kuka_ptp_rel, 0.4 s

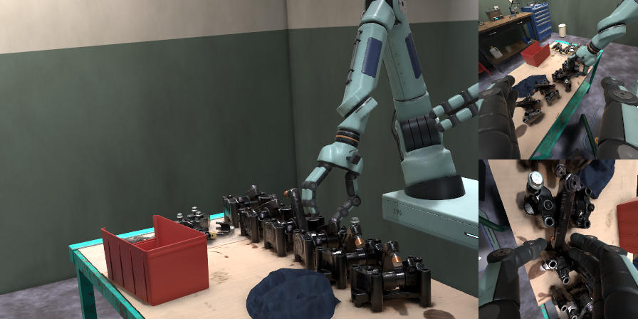R joints -54 28 -28 124 -50 21 76, 548 -12 100, 46 10 -88, 87 -26 43, 42, tips 0 -33 177, 15 31 178, -15 31 178. L joints 13 -22 -14 125 23 73 -34, 422 282 355, 57 -67 -47, -78 -62 -5, 152, tips 0 92 177, 15 -91 178, -15 -91 178. Torso joints 399. Camera 1452 1361 578, -43 -88 -20, -89 46 -8

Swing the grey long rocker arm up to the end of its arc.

R: PTP_REL {A1 1.13, A2 4.61, A3 -0.98, A4 -1.39, A5 0.44, A6 -4.28, A7 2.26}
R: GRIP(41.4)
